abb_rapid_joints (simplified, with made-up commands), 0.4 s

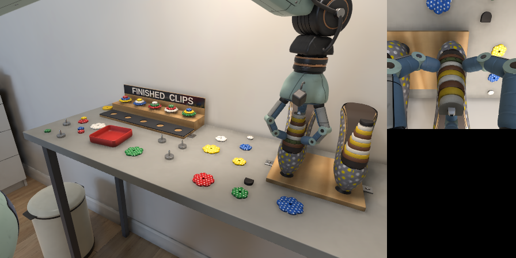R joints 46 53 55 6 66 -107, 443 -477 913, -1 0 -100, 52 85 0, 36, tips 0 -26 132, 22 12 132, -24 13 132. Torso joints 268. Base. Camera -83 -496 1136, 81 42 -40, 47 -88 2
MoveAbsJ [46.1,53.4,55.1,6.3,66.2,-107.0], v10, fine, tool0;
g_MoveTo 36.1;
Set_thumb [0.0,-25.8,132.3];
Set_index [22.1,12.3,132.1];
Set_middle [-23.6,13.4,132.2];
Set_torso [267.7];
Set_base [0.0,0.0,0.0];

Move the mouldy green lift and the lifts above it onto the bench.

MoveAbsJ [46.2,52.2,54.5,6.2,68.0,-106.9], v20, fine, tool0;
g_MoveTo 21.2;
Set_thumb [0.0,-19.5,129.3];
Set_index [12.6,7.4,127.2];
Set_middle [-13.0,7.6,127.5];
Set_base [-0.1,-0.1,0.0];
